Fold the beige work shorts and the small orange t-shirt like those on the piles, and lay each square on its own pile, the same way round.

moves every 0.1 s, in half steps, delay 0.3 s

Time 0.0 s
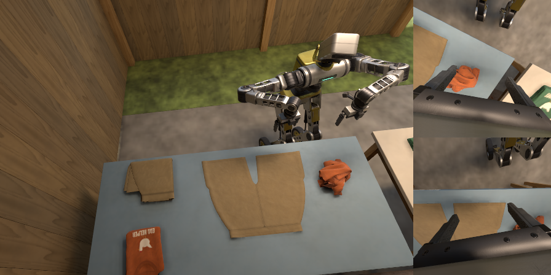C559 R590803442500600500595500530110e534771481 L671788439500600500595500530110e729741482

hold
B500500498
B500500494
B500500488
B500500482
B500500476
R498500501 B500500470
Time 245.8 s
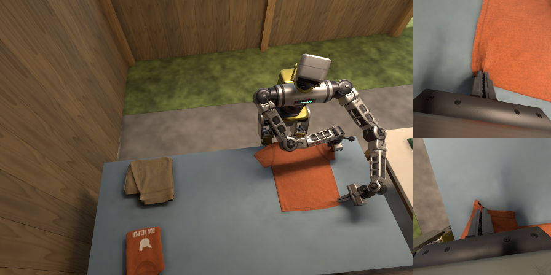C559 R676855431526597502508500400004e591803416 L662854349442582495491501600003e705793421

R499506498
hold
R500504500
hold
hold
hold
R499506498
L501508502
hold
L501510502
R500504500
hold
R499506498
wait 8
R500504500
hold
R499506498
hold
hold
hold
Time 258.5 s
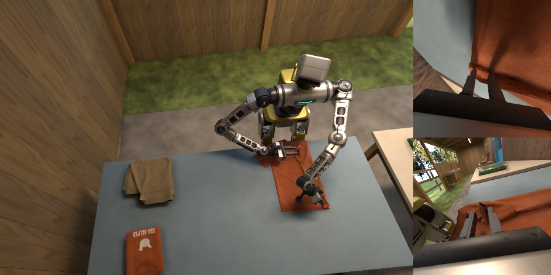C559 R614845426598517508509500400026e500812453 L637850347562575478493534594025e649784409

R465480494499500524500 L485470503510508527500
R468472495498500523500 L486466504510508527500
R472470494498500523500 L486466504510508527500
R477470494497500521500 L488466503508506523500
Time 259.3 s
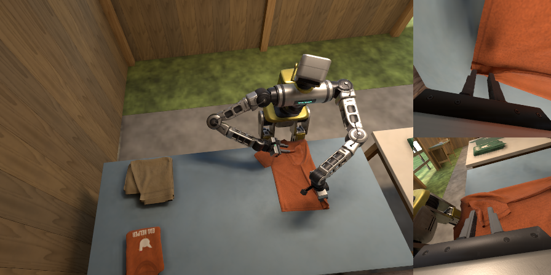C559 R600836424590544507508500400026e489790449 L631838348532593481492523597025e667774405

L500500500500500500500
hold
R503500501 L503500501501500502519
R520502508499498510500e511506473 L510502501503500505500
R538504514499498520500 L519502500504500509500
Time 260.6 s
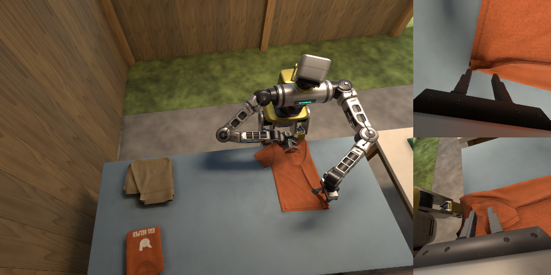C559 R613836429572569507509500400026e501799432 L638838349514598489491513599044e680775406

R530510514498500530500 L520510501507502514500
R528510513498500530500 L519512504507502514500
R528512513496500527500 L519516504505500511500
R528516513497500524500 L519518504503500508500
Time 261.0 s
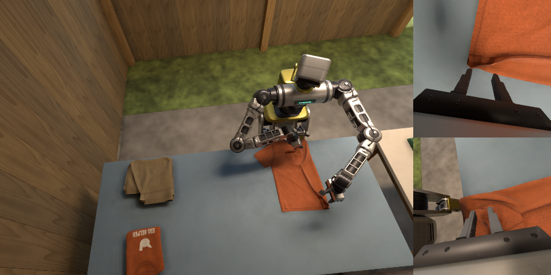C559 R622838432553584504509500400026e521806418 L643840349502600495491505599044e686777408

R528524513497500521500 L518524502502500506500
R527532511499500520500 L521532503
R521532510499500520500 L517532501499500503500
R512528507498500518500 L510526501499500503500
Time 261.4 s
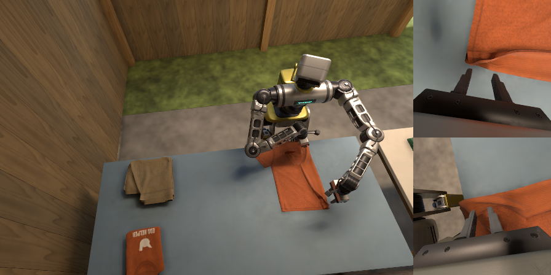C559 R628841434537593503509500400026e541807410 L647843350494600499491501600044e690779410

R499522503498500511500 L498518501
R490516499 L486512497
R480512499 L473508496
R474510498 L466506499
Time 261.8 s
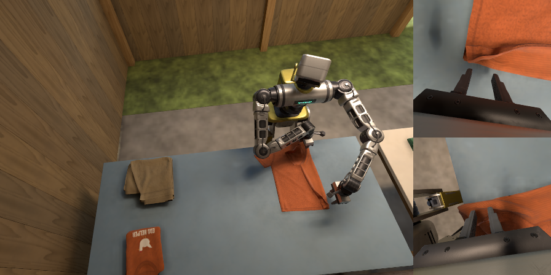C559 R632848437522598501509499400026e554809409 L650850350491600499491500600044e692783411

R472506497 L465504497
R472504497 L466504496
R469502496 L465504497
R468502495 L465504497
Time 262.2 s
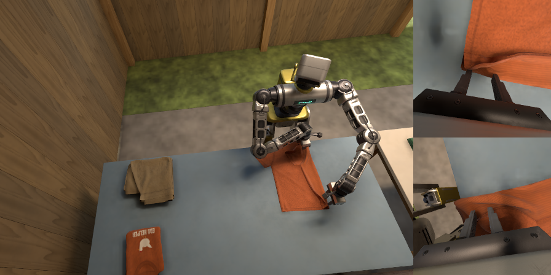C559 R628850436521598501509499400026e551809409 L645851350492600499491500600044e688784410

R465500494 L465502497
R465500494502500499500 L465502497
R465502494502500496500 L465502497
R465502494500500493500 L465504497
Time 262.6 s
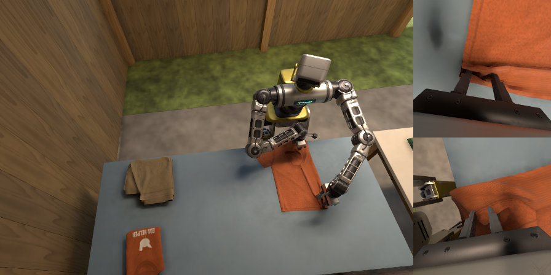C559 R621851435522598501509499400026e543808410 L636852349492600499491500600044e682784408

R465502494500500493500 L466502496
R465502494500500493500 L466502496
R468500492502500492500 L472500497498500501500
R470496491502500492500 L476498499
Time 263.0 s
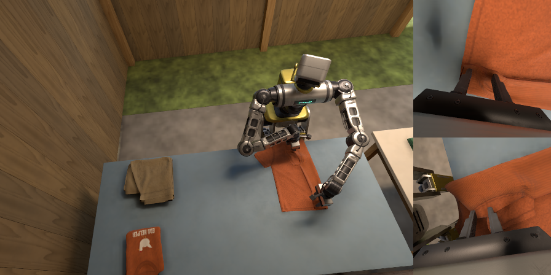C559 R613851434525597501508499400026e532807412 L629853348492600499491500600044e674785407

R473490489502500492500 L479490502496500501500
R476484485501500490500 L481482503493500500500
R478476481501500490500 L484474508493500500500
R478470481502500492500 L486468512494500499500
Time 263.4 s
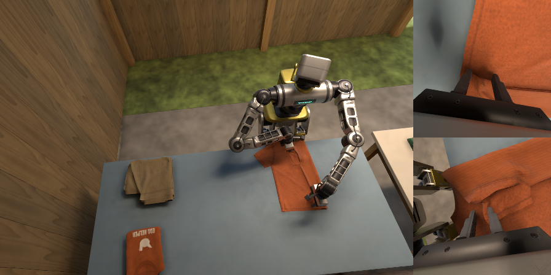C559 R606851432531595502508500400026e519803417 L622853348491600498491501600044e668785407

R480466480500500493500 L487464513494500499500
R484468479500500493500 L489466512494500499500
R492480488501500494500 L496478508
R497492495
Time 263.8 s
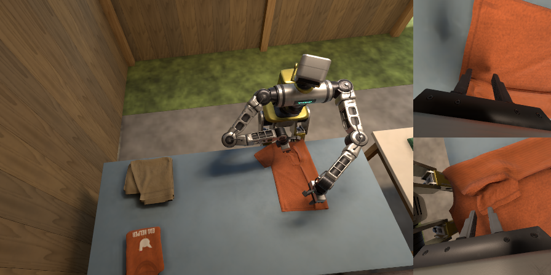C559 R601846429537593503509500400026e509797422 L619848350492599494491506599044e671782406

L500500500500500500500
hold
R504502502500500500507
R516504506499500503500
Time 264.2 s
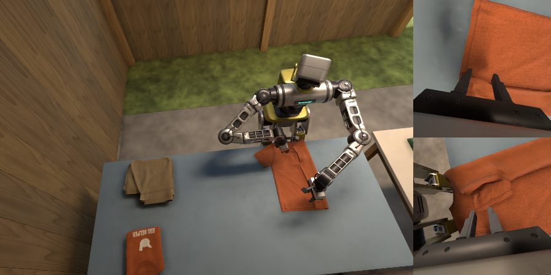C559 R599841426541591503508500400026e504793424 L618843351492599491491509599044e674780406

R531506511500500507500
R538506514499500510500
R539506515498500508500
R536508515498500508500
R533510514500500507500
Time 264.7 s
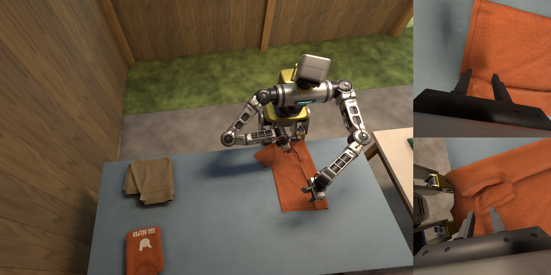C559 R603842427539592503509500400033e509796420 L618843351492599491491509599044e674780406

R534512511500500507500
R532512512499500510500e558510476
R530512514499500510500
R528514513498500508500
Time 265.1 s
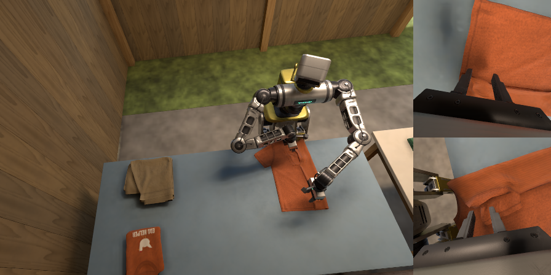C559 R610843430533594503509500400033e523801413 L618843351492599491491509599044e674780406

R525518512498500508500
R524518511500500507500
R520518508500500507500
R515518505
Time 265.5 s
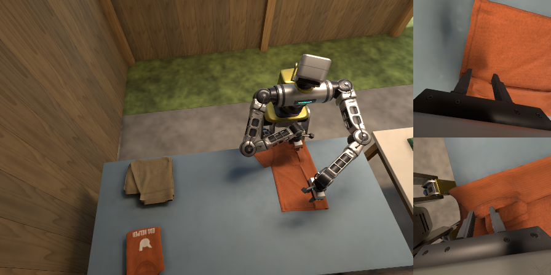C559 R618847433526597502509500400033e536804409 L618843351492599491491509599044e674780406

R513516501499500503500
R512514500
R513510501
R518506502
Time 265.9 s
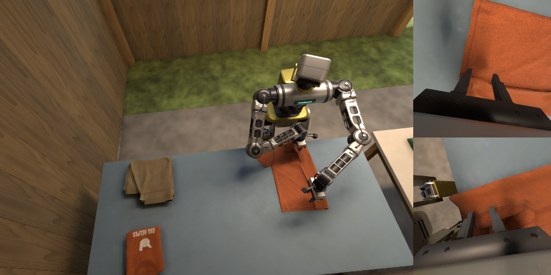C559 R622851435521598502509500400033e544806409 L618843351492599491491509599044e674780406

R524502503
R527502504
R527502504
R526500502
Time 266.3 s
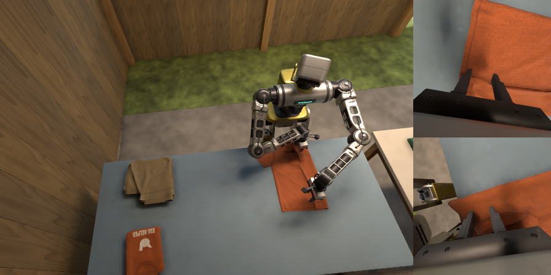C559 R625853435520598502509500400033e547807409 L618843351492599491491509599044e674780406

R526500502
R526502502
R523502502
R520500501
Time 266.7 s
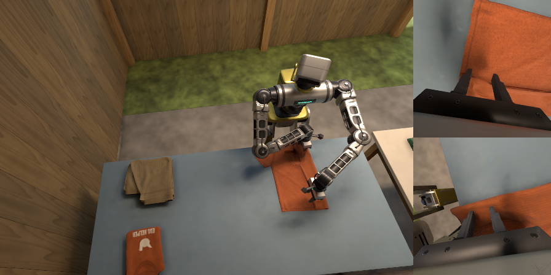C559 R631853436520598502509500400033e553808409 L618843351492599491491509599044e674780406

R516496502
R510492501
R506482498
R505474497
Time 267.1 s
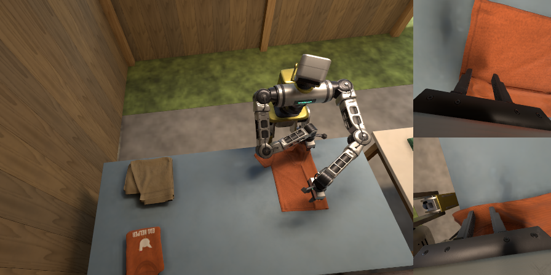C559 R636854436520598502509500400033e559809409 L618843351492599491491509599044e674780406

R502472496500500493500
R498474494501500487500
R491474489502500484500
R487472487502500484500
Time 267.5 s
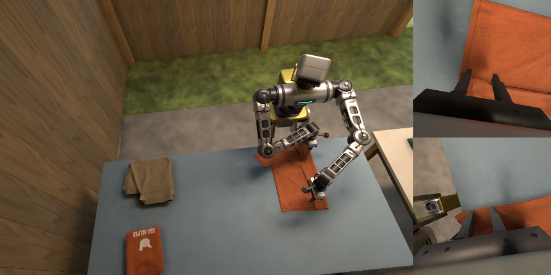C559 R638850436520598502509500400033e561807408 L618843351492599491491509599044e674780406

R481472486502500484500
R480474484501500487500
R486484490502500492500
R496496498501500497500
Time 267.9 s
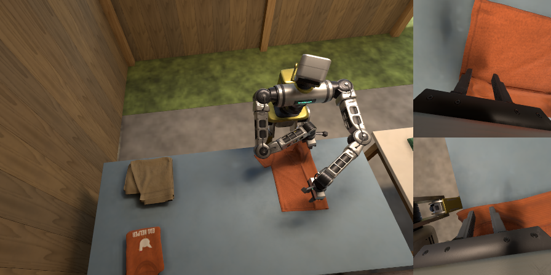C559 R636844434531595502509500400033e553806407 L618843351492599491491509599044e674780406

hold
hold
R479496497 L507496507501500502488
R455492494 L514492515
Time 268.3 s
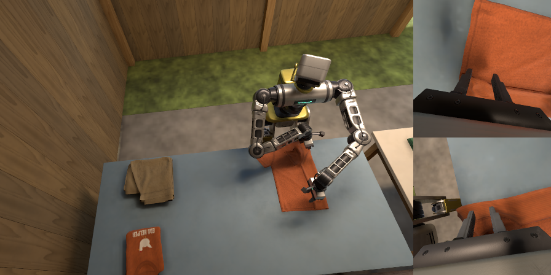C559 R633840432537593503509500400033e546805407 L618843351492599491491509599044e674780406

R446490490501500497500 L517490518502500503500
R442488488 L516488521503502505500
R438488486501500497500 L518488524503502505500
R437488481 L520488527503500505500
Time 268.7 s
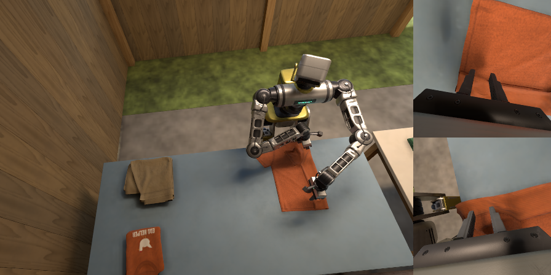C559 R629839431537593503509500400033e541804408 L619842353491599491491508599032e677779406

R435490478 L520488530505500504500
R436488475501500497500 L519488533505500504500
R436490472 L517488537503500505500
R439492469501500497500 L515488541503500505500
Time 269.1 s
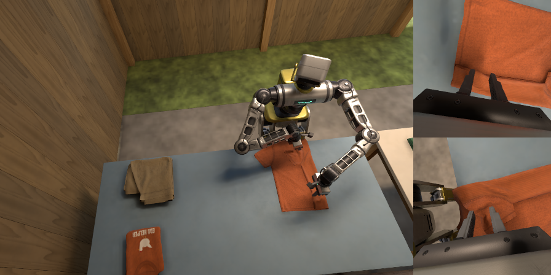C559 R617837429539592503509500400033e524800412 L623840357488599493492506599032e685779408

R441494465 L511490543505500504500
R444498462501500497500 L508490545505500504500
R448498453499500496500 L505490552503500508500
R448500443499500496500 L504490557501500509500
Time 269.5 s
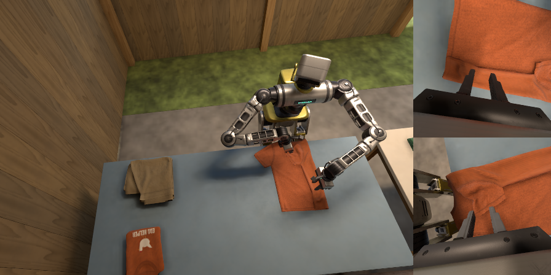C559 R601834422541591503509500400033e507793421 L627836366484599496491503600032e694779411

R448500429501500494500 L503490563500500507500
R453500418501500494500 L501490567500500507500
R458500410499500496500 L500492569499500510500
R466502408499500496500 L498492570499502510500
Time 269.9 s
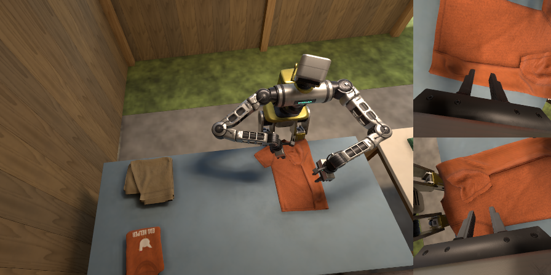C559 R590834414544590503509500400033e496786432 L629834376480598498491501600032e703779415

R480502411501500494500 L496494570501502509500
R489500414501500494500 L491496563501500509500
R499502419499500496500e530506461 L480500556
R509506422499500496500 L465504552501500504500
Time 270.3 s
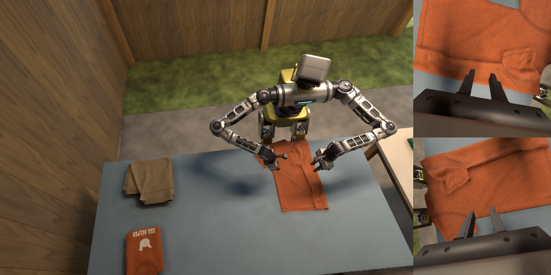C559 R579834393548588504508500400033e494784433 L629832393473596497492501600032e711780421

R512512423499500496500 L441506548
R513514425499500496500 L420506543
R512516427498502494500 L405508538501500502500
R512518435498502494500 L400510534
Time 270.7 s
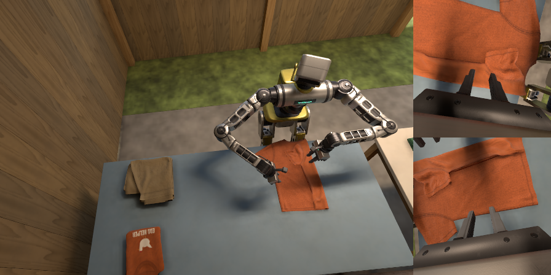C559 R578834377551586505509500400033e501786425 L626832405469595497492501600032e713782422

R511518445499500496500 L403510528499500503500
R511516455499500496500 L409512522
R509514463 L420512517
R506512470 L429512513499500498500e424502486
